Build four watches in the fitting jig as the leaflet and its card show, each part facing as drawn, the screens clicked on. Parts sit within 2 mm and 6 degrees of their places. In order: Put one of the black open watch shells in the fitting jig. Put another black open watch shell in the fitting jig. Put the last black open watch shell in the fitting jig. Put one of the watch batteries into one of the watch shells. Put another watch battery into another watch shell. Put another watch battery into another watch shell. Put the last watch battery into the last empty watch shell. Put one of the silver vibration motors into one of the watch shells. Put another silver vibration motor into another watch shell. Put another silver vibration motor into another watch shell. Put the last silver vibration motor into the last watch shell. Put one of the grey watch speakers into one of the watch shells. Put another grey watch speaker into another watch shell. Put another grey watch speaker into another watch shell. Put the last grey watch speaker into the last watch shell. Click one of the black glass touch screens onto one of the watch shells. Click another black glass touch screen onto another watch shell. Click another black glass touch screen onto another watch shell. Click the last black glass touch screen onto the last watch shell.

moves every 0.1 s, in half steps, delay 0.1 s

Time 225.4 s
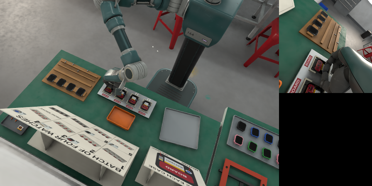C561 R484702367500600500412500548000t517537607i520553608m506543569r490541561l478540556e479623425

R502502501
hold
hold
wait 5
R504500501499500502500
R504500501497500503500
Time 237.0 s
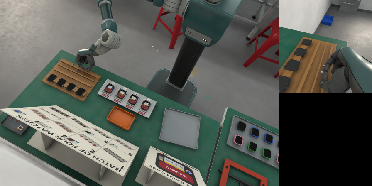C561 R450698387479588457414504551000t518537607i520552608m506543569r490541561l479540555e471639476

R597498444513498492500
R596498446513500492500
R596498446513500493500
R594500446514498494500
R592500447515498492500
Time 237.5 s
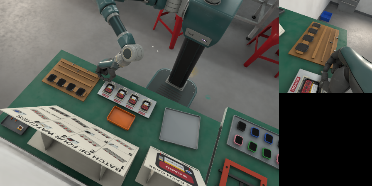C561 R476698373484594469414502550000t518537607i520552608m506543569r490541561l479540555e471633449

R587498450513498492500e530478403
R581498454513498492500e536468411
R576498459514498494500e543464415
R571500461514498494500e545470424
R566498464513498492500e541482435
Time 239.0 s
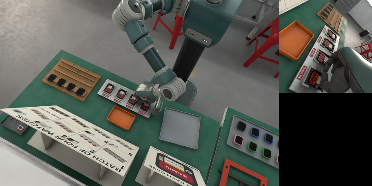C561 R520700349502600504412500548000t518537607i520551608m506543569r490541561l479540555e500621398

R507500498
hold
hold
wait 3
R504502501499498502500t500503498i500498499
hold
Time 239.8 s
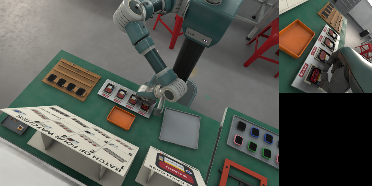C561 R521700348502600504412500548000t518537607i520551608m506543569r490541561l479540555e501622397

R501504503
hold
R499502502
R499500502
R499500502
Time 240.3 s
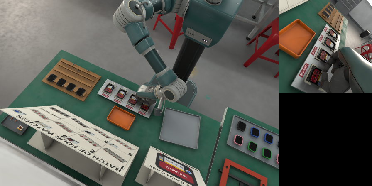C561 R520701348501600503412500547000t518537606i519552608m506543569r490541561l479540555e501622397

hold
R502500501
R502502501
R502504501
hold
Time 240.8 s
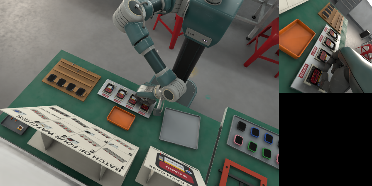C561 R520702349502600503412500547000t518537606i519552608m506543569r490541561l479540555e501622397

hold
R503500499
hold
hold
hold
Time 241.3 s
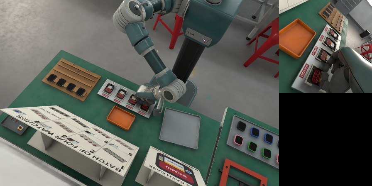C561 R520702348501600503412500547000t518537606i519552608m506543569r490541561l479540555e501622397

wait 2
Rt500502499i500498499
Rt500501500i500499500
Rt500499500i500501500
Rt500498500
Ri500502500
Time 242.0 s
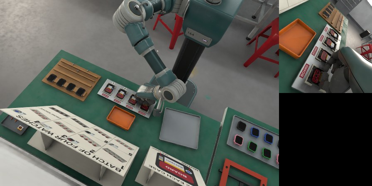C561 R520702348501600503412500547000t518536606i519552608m506543569r490541561l479540555e501622397

Rt500499500
Rt500502500
R504496501
R503490503t501500500i499505500m500500502r500500502l500500502
R505480506497506503500t500497500i499507500l500499503
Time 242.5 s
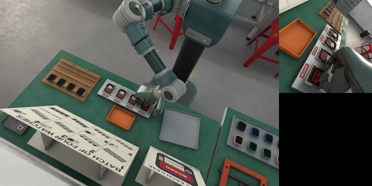C561 R520702348502600503412500547000t517536606i519554608m506543569r490541561l479540555e501622397

R506474508492512504500m500500504
R506482508495510503500m500500502r500500502l500499502
Rm500500502
Rm500500502r500500502l501500501
Rl501500501
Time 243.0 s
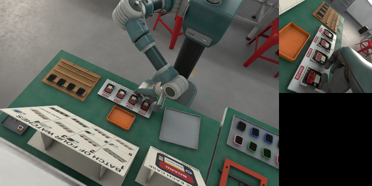C561 R520698350500600500415500552003t518534606i518561608m506543572r490541564l478539558e500620398

R499498502i500500499r500499501
R486496510495500503500r500499501
R470494522490500505500
R449494536487500507500
R431496546487500507500
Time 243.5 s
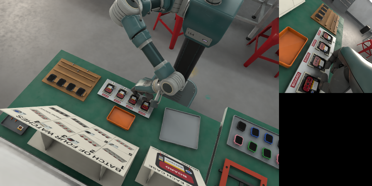C561 R516697353497600495414500552004t518533606i518561608m506543574r490540566l479539559e498619402

R419496552487500507500
R411498556487500508500
R411498558487500508500e451492590
R411498556487500508500e456496593
R411498556487500508500e459504598
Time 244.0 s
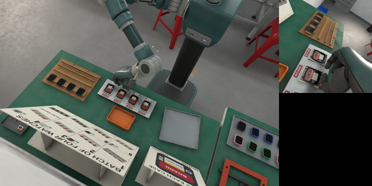C561 R492697367491598483414501552004t518533606i518561608m506543574r490540566l479539559e483616423

R411500558487500508500e459522606
R411498558485500508500e460540615
R409498558485502508500e467552620
R411498558487502508500e478556619
R411500558487500508500e489562616
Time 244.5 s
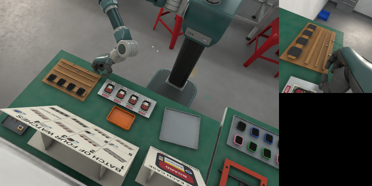C561 R466697381486594470414503551004t518533606i518561608m506543574r490540566l479539559e472623453

R416498555487500508500e499552611
R421500553487500508500e507550599
R429502547487500508500e512548583
R436506543487500508500
R446512538485500508500
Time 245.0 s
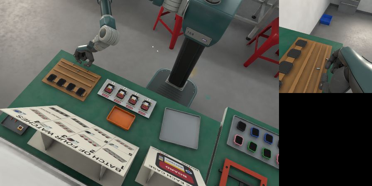C561 R444697395480589459414504551004t518533606i518561608m506543574r490540566l479539559e472637480

R456518533485500508500
R468522523487500508500
R476522518487500508500
R484516512488500505500
R491512510492502504500
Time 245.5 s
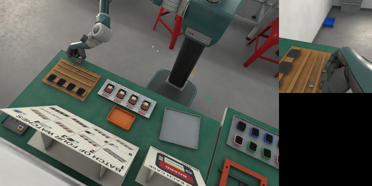C561 R434703401474582448413504550004t518533606i518561608m506543574r490540566l479539559e476643492

R496506505
R501502503497500501500
hold
hold
hold
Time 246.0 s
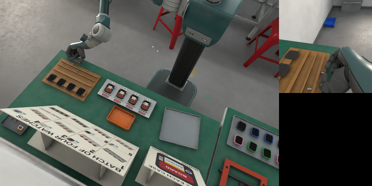C561 R433704402473580446413505550004t518533606i518561608m506543574r490540566l479539559e477644494

R498504499
R496512499500502500500
R498514499
R501510498500502500500
R503506499500504500500
R502504501
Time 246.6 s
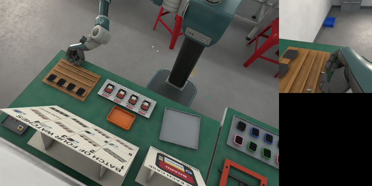C561 R432707402473580446414505551004t518533606i518561608m506543574r490540566l479539559e476644493

hold
hold
Rt500502500i500498500
Rt500505500i500495500
hold
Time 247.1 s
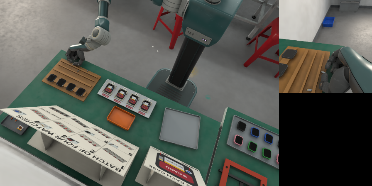C561 R431707402472580447415505552002t518534606i518560608m506543574r490540566l479539559e476644492

Ri501495500
Ri501495500
Rt500501500i501495500
Rt500502500
Rt500501499i500499499
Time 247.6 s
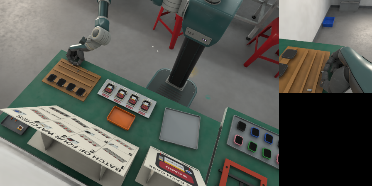C561 R431707402472580447415505552000t518538607i519553608m507543574r490540566l479539559e476644492

Ri500499498m500500498r500501498l500500498
Rt500503498i500497498m500500497r500500497
Rm500500497l500500497
Rm500500497r500500497
hold
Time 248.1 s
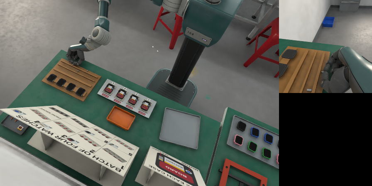C561 R431707402472580447415505552000t517538606i519553608m507543571r491540563l479539557e476644492

Rm500501498l500501499
R503496499
R503490499
R502484501
R504480501
R509476497505500497500
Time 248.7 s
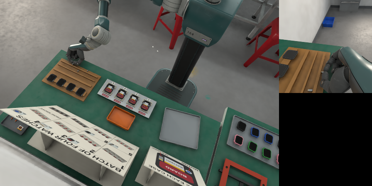C561 R431706401472580447415505552000t517538606i519553608m507544569r491541561l479540555e476644492

R516474490510500495500
R530472478513500493500
R547474469515500492500
R566480458515500492500
R579488449515500492500
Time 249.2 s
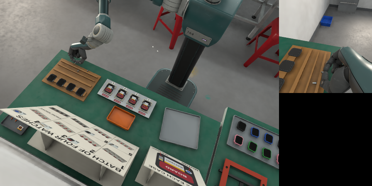C561 R438700398476586454415505553000t517538606i519553608m507544569r491541561l479540555e474641487

R587496443515498492500
R591498442515498492500
R594500441513500492500
R594498441513500492500e499476395
R589498444515498492500
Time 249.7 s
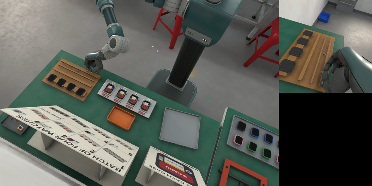C561 R461698383482592466415503553000t517538606i519553608m507544569r491541561l479540555e470636463

R582498446515498492500
R578500451515500492500
R573500454513500492500e524480409
R570498457513500492500e527472418
R564498461515498492500e532470424
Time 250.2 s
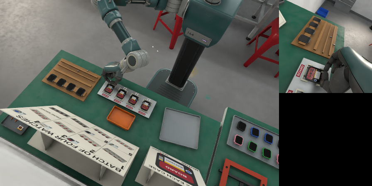C561 R482699370489597479415502553000t517538606i519553608m507544569r491541561l479540555e474631436

R557500463515498492500e537470428
R551500465513500492500e534480439
R547500471513500492500e534484446
R542500473515498492500e534484450
R537502476515498492500e531492455
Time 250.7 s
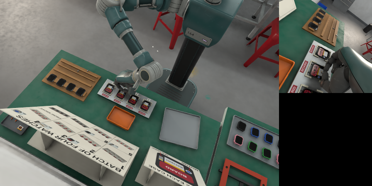C561 R497699361496600492415501553000t517538606i519553608m507544569r491541561l479540555e483624417

R531504480513500492500
R526504485510500495500
R523504488508498496500
R518504491e514500481
R513502493e512494487
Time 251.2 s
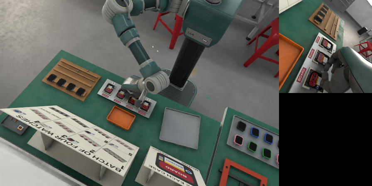C561 R505700356502600503415500552000t517538606i519553608m507544569r491541561l479540555e490624408

Re509494492
hold
hold
hold
hold
R504500501500508500500
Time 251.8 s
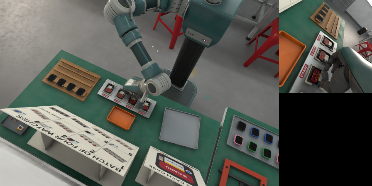C561 R506700355502600504414500552000t517538606i519553608m507544569r491541561l479540555e492622407

R503502503502514501500
R501504503
R502504501500504500500
R501502503
hold
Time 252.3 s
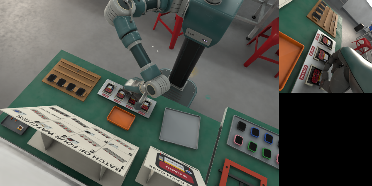C561 R506701355503600504418500557000t517538606i519553608m507544569r491541561l479540555e492623406

R499500502
R499500502
R499500502
hold
R502502501
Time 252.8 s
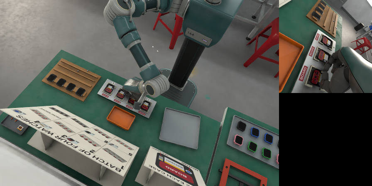C561 R506701356503600504418500558000t517538606i519553608m507544569r491541561l479540555e491624406

R502504501
hold
R503502499
hold
R502500501
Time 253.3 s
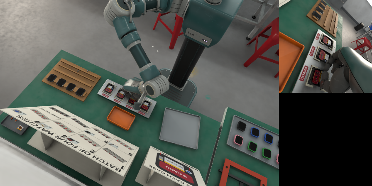C561 R506702355503600504418500558000t517538606i519553608m507544569r491541561l479540555e491624406

hold
hold
hold
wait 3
R501500503
hold
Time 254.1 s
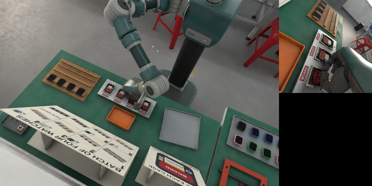C561 R506702355503600504418500558000t517538606i519553608m507544569r491541561l479540555e491624406

hold
Rt501502499
Rt500501500i500499500
Rt500499500i500501500
Rt500499500i500502500
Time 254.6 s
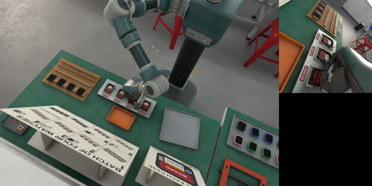C561 R506702356503600504418500558000t517537607i519552608m507544569r491541561l479540555e491624406

Rt500498500
Rt500499500
Ri499503500m500500501r500500501l500500501
R502494501t500502500m500499503r500500502l500500502
R504488501499498502500t500499500i499504500m500499504l500499503
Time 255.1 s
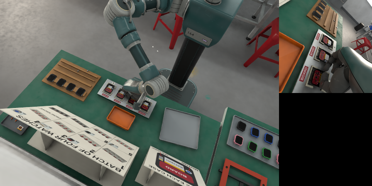C561 R506702356503600504418500558000t517536607i519555608m507544569r491541561l479540556e491624406

R506480506495492503500t500497500i499504500r500500502
R508474509492488506500t500497500m500500502r500500502
R505480506494492505500i500502500m499500502l501500501
Rr500500502
R502500501500498500500
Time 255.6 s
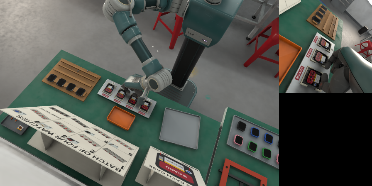C561 R506698357500600500415500553003t517534607i518560608m506543573r491540565l479539559e490621409

hold
hold
R488496511494500505500
R472492523487500507500
R450492539483500507500
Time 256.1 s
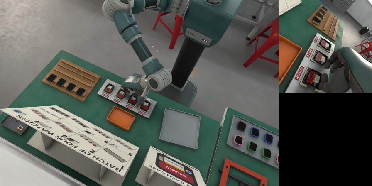C561 R505698357499600499414500552004t517533607i518561608m506543574r491540566l479539559e490620410

R432496550482500509500
R421498557482500511500
R419498559482500511500e459498598
R416498560482500511500e464502604
R416498560482500511500e468512609
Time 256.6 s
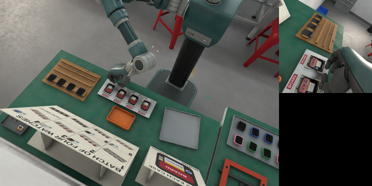C561 R486697370491598482414501551004t517533607i518561608m506543574r491540566l479539559e478619432

R421500559482500509500e471530614
R426500557481500509500e477548614
R432504550482500511500e483560608
R440508544482502511500e491558596
R448512538480502511500e500552582
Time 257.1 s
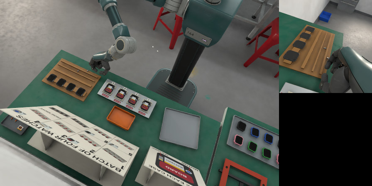C561 R464697384483592465414503551004t517533607i518561608m506543574r491540566l479539559e471628462

R458516533480500511500e505548577
R471522527482500511500
R479522521482500511500
R485518514485500508500
R491512510490500505500
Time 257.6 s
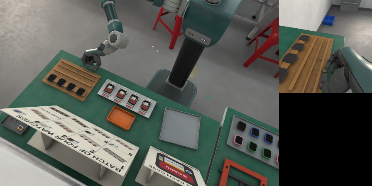C561 R453702391475583450414504550004t517533607i518561608m506543574r491540566l479539559e472639479

R496506505
hold
hold
hold
R500506500500498500500
R496512499498496499500
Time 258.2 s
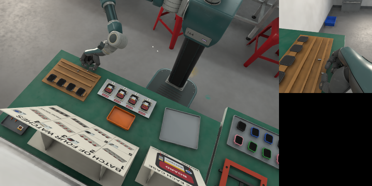C561 R451704393473580446413505550004t517533607i518561608m506543574r491540566l479539559e472641482

R496514501498494499500
R499512502500494500500
R501508503500496500500e501514509
R502506501500496500500e503510511
hold
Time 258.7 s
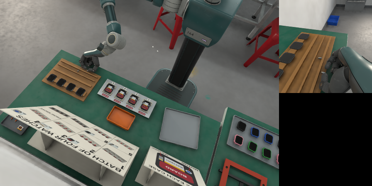C561 R451707393476580445411506546004t517533607i518561608m506543574r491540566l479539559e473643484

hold
hold
Rt500505500i500496501
hold
Ri500495500
Ri500495500
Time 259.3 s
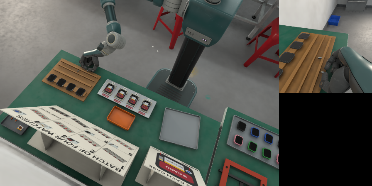C561 R450707393477580445411505545000t517537607i519557608m506543574r491540566l479539559e473643484

Rt500501500i500495500
Rt500501500
Rt500503500i500497500
Rt500494500i499508500
R503500499t500493499i499510499
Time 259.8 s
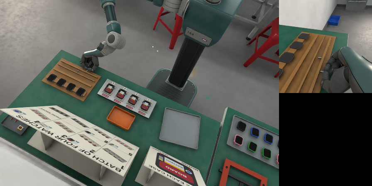C561 R450707393477580444411505545000t517539607i519553608m506543574r491540566l479539559e473643484

R503496499t501492499i499510499
R502490501i499507500
R502486501t500500501i499502501
R504484501t500502501i500498501
R506486502499502502500i500496500
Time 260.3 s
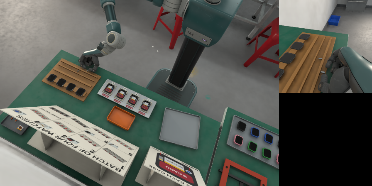C561 R450706393477580445411505545008t518531606i518564607m506543574r491540566l479539559e473643485

hold
Ri500498500
hold
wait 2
R499504497
R495508496500498500500
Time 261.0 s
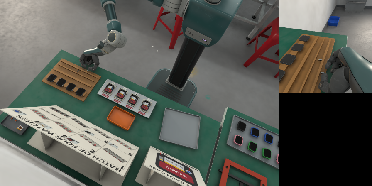C561 R451705393476580445411505546004t518533607i518561608m506543574r491540566l479539559e473643485

R497510497
R499508497500498500500
R500506500500498500500
R502504501
hold
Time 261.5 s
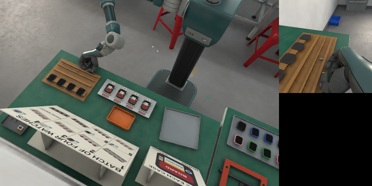C561 R449707392477580444411505544004t518533607i518561608m506543574r491540566l479539559e473643484

hold
Rt499501500i500497500
Rt500504500i501495500
hold
Ri500495500
Ri500495500
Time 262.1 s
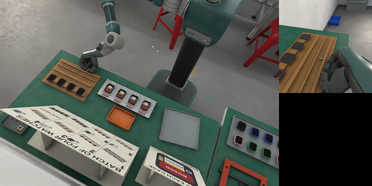C561 R449707392477580444410505544000t518537607i519556608m506543574r491540566l479539559e473643484

Rt499502500
Rt500502500i501497500
R502500501t500499499i500499500
Rt500501498i500498498m500501499r499500499l500500499
Rm500500497r499500497l500500498
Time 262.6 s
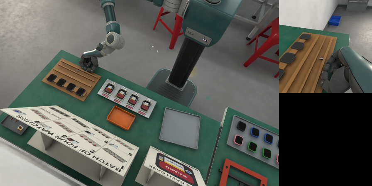C561 R450707392477580444410505544000t518537606i519553608m506543574r491540566l479539559e473643484

Rt500503499i500498499l500500497
Rm500500497r500500497
Rm500500497r500501498l500501498
Rr500501498
hold
hold
